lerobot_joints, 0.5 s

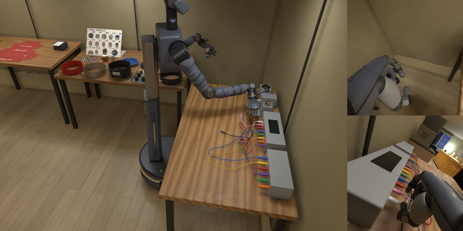R joints 32 6 -8 62 -47 -100 107, 574 -408 913, 10 -36 -93, -29 -90 32, 13, tips 17 27 106, 17 67 108, 6 43 72, -10 40 62, -21 39 57. L joints -11 35 17 128 35 -78 42, 442 351 1023, 14 -31 -94, -91 -42 1, 12, tips 17 -27 107, 17 -66 108, 6 -44 74, -10 -40 66, -21 -39 60. Torso joints 831. Base. Camera -182 -1757 2032, 11 79 -60, 99 -14 -1
{"right_j1.pos": 31.8, "right_j2.pos": 6.4, "right_j3.pos": -8.2, "right_j4.pos": 61.6, "right_j5.pos": -47.1, "right_j6.pos": -100.2, "right_j7.pos": 107.2, "right_grip.pos": 13, "right_thumb_x.pos": 16.8, "right_thumb_y.pos": 27.2, "right_thumb_z.pos": 106.3, "right_index_x.pos": 17.3, "right_index_y.pos": 66.7, "right_index_z.pos": 107.5, "right_middle_x.pos": 6.4, "right_middle_y.pos": 43.1, "right_middle_z.pos": 71.8, "right_ring_x.pos": -10.0, "right_ring_y.pos": 40.5, "right_ring_z.pos": 61.9, "right_little_x.pos": -21.4, "right_little_y.pos": 39.1, "right_little_z.pos": 56.7, "left_j1.pos": -11.4, "left_j2.pos": 35.2, "left_j3.pos": 17.1, "left_j4.pos": 128.3, "left_j5.pos": 35.1, "left_j6.pos": -78.2, "left_j7.pos": 41.8, "left_grip.pos": 13, "left_thumb_x.pos": 17.0, "left_thumb_y.pos": -27.4, "left_thumb_z.pos": 106.6, "left_index_x.pos": 17.3, "left_index_y.pos": -66.2, "left_index_z.pos": 107.6, "left_middle_x.pos": 6.1, "left_middle_y.pos": -43.6, "left_middle_z.pos": 73.8, "left_ring_x.pos": -9.6, "left_ring_y.pos": -40.2, "left_ring_z.pos": 65.8, "left_little_x.pos": -21.1, "left_little_y.pos": -38.7, "left_little_z.pos": 59.7, "t1.pos": 831.4, "forward.pos": 0.0, "left.pos": 0.0, "turn_left.pos": 0.0}

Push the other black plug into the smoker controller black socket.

{"right_j1.pos": 9.0, "right_j2.pos": 16.7, "right_j3.pos": 1.0, "right_j4.pos": 103.5, "right_j5.pos": -24.1, "right_j6.pos": -96.5, "right_j7.pos": 82.6, "right_grip.pos": 12, "right_thumb_x.pos": 16.9, "right_thumb_y.pos": 28.2, "right_thumb_z.pos": 106.3, "right_index_x.pos": 17.2, "right_index_y.pos": 65.9, "right_index_z.pos": 107.9, "right_middle_x.pos": 6.4, "right_middle_y.pos": 43.5, "right_middle_z.pos": 74.2, "right_ring_x.pos": -10.0, "right_ring_y.pos": 40.4, "right_ring_z.pos": 65.0, "right_little_x.pos": -21.4, "right_little_y.pos": 39.1, "right_little_z.pos": 58.7, "left_j1.pos": -11.4, "left_j2.pos": 35.2, "left_j3.pos": 17.1, "left_j4.pos": 128.4, "left_j5.pos": 35.1, "left_j6.pos": -78.2, "left_j7.pos": 41.8, "left_grip.pos": 13, "left_thumb_x.pos": 17.0, "left_thumb_y.pos": -27.4, "left_thumb_z.pos": 106.6, "left_index_x.pos": 17.3, "left_index_y.pos": -65.8, "left_index_z.pos": 107.6, "left_middle_x.pos": 6.5, "left_middle_y.pos": -43.9, "left_middle_z.pos": 74.0, "left_ring_x.pos": -9.7, "left_ring_y.pos": -40.2, "left_ring_z.pos": 65.8, "left_little_x.pos": -20.9, "left_little_y.pos": -38.7, "left_little_z.pos": 59.7, "t1.pos": 831.3, "forward.pos": 0.0, "left.pos": 0.0, "turn_left.pos": 0.0}
